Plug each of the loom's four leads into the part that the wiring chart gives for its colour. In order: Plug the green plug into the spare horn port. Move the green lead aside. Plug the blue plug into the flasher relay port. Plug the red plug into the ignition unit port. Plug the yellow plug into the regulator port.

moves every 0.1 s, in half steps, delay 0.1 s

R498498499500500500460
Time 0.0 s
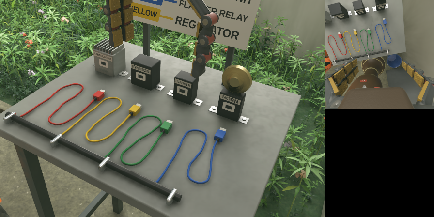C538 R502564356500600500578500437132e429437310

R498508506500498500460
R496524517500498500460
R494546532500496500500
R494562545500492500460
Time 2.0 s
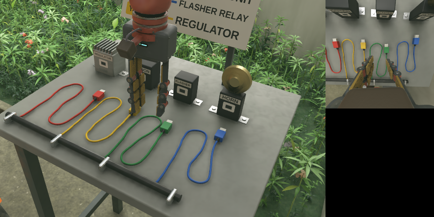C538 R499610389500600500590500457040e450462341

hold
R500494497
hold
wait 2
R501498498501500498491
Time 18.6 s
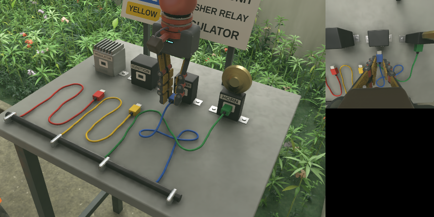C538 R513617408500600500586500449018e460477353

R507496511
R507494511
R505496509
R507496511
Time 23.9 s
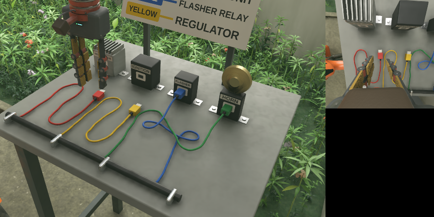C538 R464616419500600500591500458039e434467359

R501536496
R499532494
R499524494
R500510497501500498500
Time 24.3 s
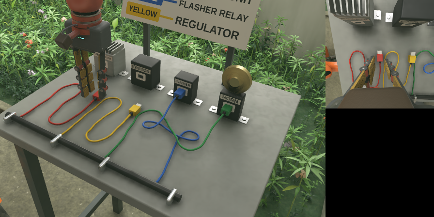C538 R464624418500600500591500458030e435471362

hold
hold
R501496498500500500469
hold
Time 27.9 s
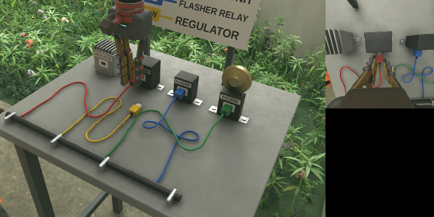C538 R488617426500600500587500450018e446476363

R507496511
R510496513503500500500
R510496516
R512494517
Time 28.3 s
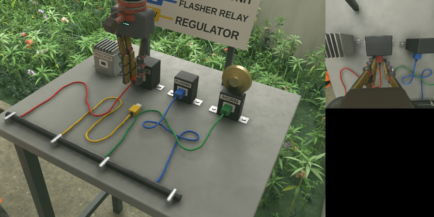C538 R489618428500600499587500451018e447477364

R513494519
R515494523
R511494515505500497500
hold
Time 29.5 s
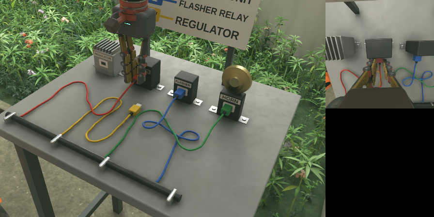C538 R489618429500600500587500451018e447477364

hold
R499496494500500500511
hold
hold
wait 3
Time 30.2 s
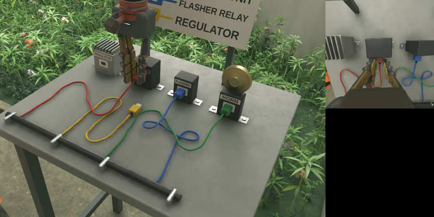C538 R489618429500600500587500451027e447477364

hold
R498498499
R498488493500500500510
R494472485
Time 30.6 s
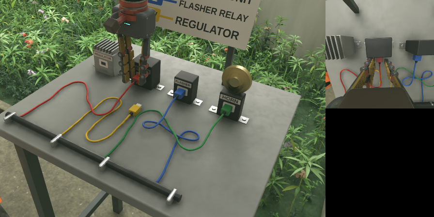C538 R489618429500600500587500451029e446477363

R493462474
R495466462
R500478450
R502488442
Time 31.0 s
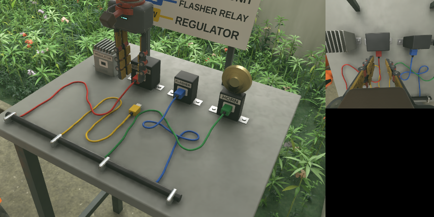C538 R488612423501600500587500451039e445470358

R502498432499498502500
R502508426
R502514432500498500500
R501512446500498500500
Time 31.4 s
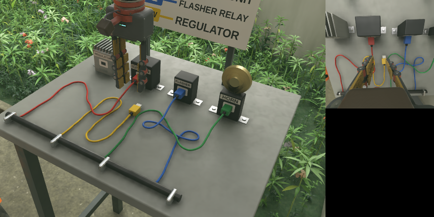C538 R488612411500600500587500451039e445467353

R500508466
R501502486
hold
hold
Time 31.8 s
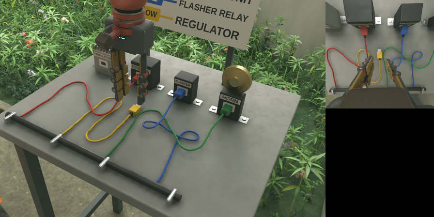C538 R488615404500600500588500452039e446466350

hold
R500508497500500500491
R500522497
R498536499
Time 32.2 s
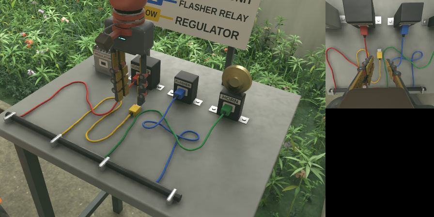C538 R488616404500600500588500452039e447468351

R500538500
R501534498
R500522497
R500508497
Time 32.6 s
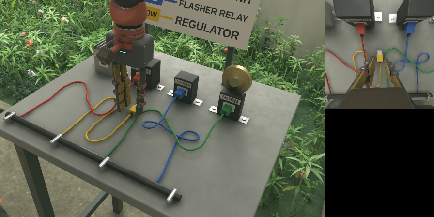C538 R489624404500600500588500452030e449472354

hold
hold
R500498497500500500469
hold
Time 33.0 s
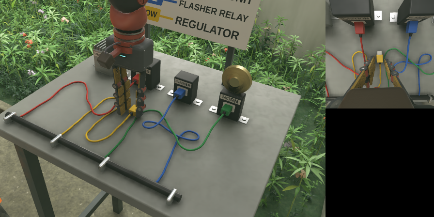C538 R488625404500600500588500452030e449472354

hold
hold
hold
hold
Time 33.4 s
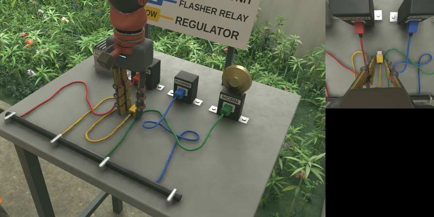C538 R488625404500600500588500452027e449473354

hold
hold
hold
hold
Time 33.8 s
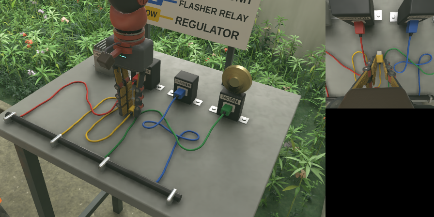C538 R488625404500600500588500452019e449473354

hold
hold
R500476497
R498456499
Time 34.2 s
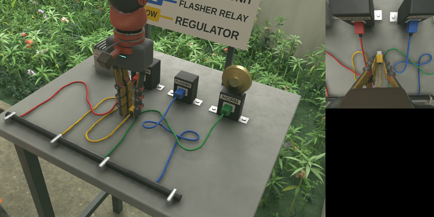C538 R488625404500600500588500452018e449472354

R496444505
R488448508
R480456517
R474466525
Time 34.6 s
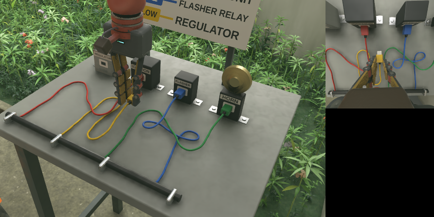C538 R487616405500600500588500452018e446467351

R465478536500502500500
R455488545
R442494558
R432498566
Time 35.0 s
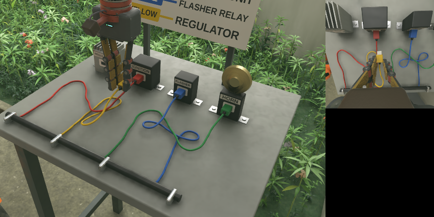C538 R479611414500600500587499451018e439466355

R431502568502502501500
R434506564
R440514560
R445520553
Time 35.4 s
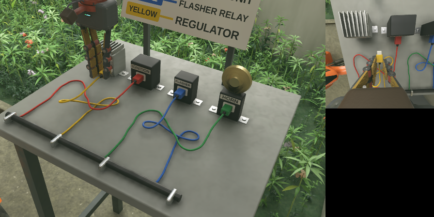C538 R465613428500600499587499450018e432469363

R457522540
R471516528
R485506511
R496500502
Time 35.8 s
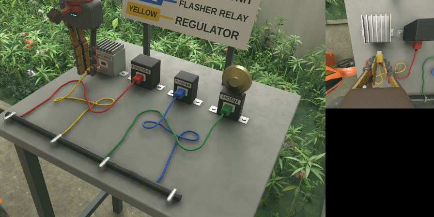C538 R457617436500600499587500451018e430473368

hold
hold
hold
hold
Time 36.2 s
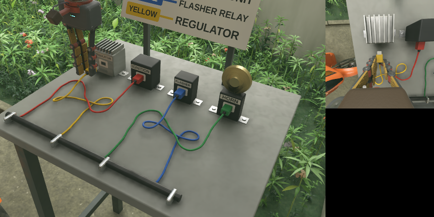C538 R457618437500600500587500451018e430473368

R506496505
R513496513
R517498517500502500500
R514498514
R511496512501500498500
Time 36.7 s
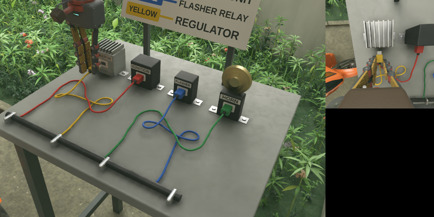C538 R459618440500600500587500450018e431475370

R506496508
R506496508
R507496511
R508494512
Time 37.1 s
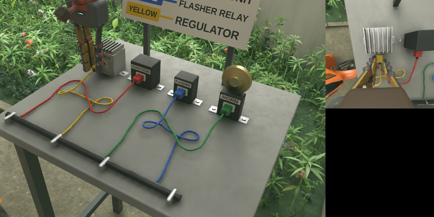C538 R461618442500600500587500450018e432477371

R508496512
R510494516
R512494517
R513494521504500498500
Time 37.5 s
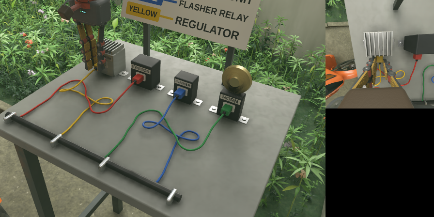C538 R461618443500600499587500450018e433479373

R513494519505500497500
R510494516
hold
hold
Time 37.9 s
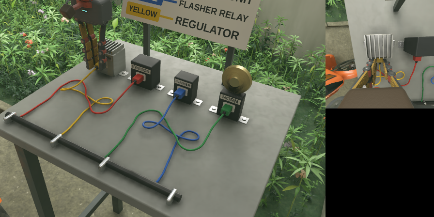C538 R462618444500600498587499451018e433480373

R503496503
R496496492504502498500
R496496492
hold
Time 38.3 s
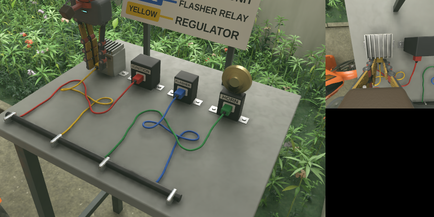C538 R462618444500600500587500450018e432478372

hold
hold
hold
R498496493499500502511
hold
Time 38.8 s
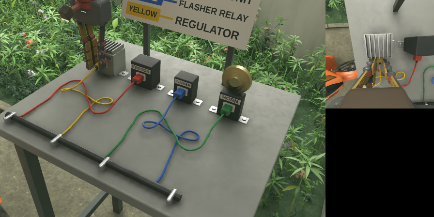C538 R462618444501600500587500450018e432478372

hold
R498496493500500500500
hold
hold
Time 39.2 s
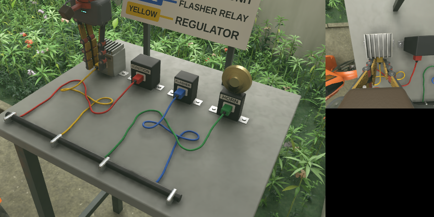C538 R462618444500600500587500450025e432477372

hold
hold
R498486493500500500510
R493466486
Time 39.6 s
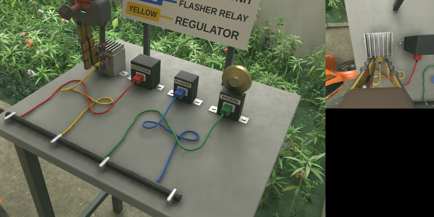C538 R462618444500600500587500450030e432477371

R486446476
R483438468
R479436459
R473438451
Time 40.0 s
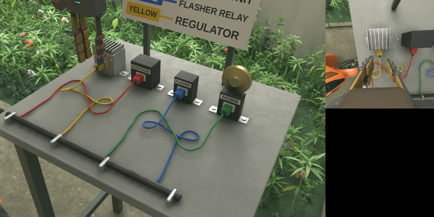C538 R459608439501600500587500450039e428467364

R468440442
R464442434
R466450438
R474462450
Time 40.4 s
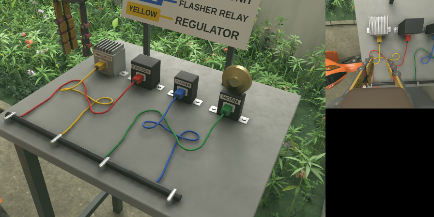C538 R452596427501600501587500450039e423456353

R484478469
R495490488
hold
hold
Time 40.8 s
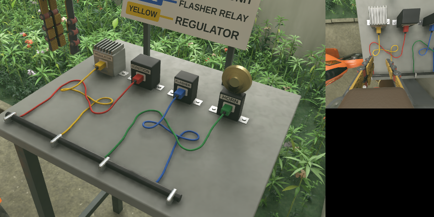C538 R449593422501600500587500450039e421453350

hold
hold
hold
R499494494
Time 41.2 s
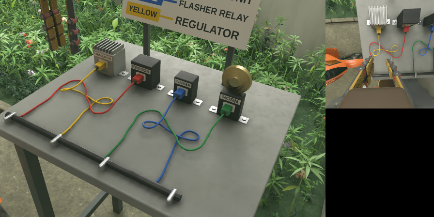C538 R449593422500600500587500450039e421453350

hold
hold
hold
hold
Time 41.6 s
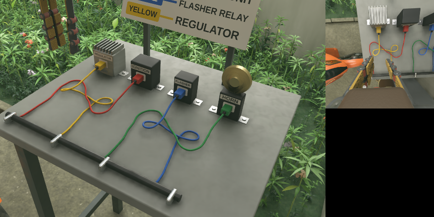C538 R449592422500600500587500450039e421453349

hold
hold
hold
hold
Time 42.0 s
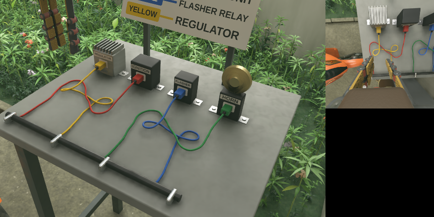C538 R449593422500600500587500450039e421453349

hold
hold
hold
hold
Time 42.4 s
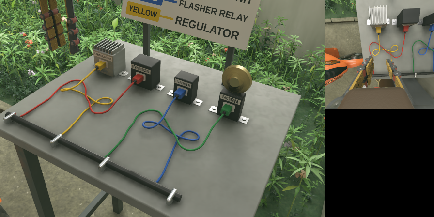C538 R449592422500600500587500450039e421453349

done
